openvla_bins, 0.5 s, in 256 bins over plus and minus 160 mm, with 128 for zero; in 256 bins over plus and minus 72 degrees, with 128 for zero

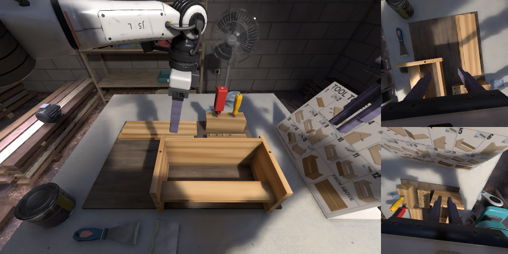R 395 -7 380, -34 69 64, 0 68 -73, 18. L -49 -28 463, -17 72 67, 0 -68 73, 86. Base. Head 0 43. Camera 529, 0 -73 -68

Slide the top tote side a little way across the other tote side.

128 128 128 128 128 128 37 34 101 128 128 118 139 228 128 128 128 128 128
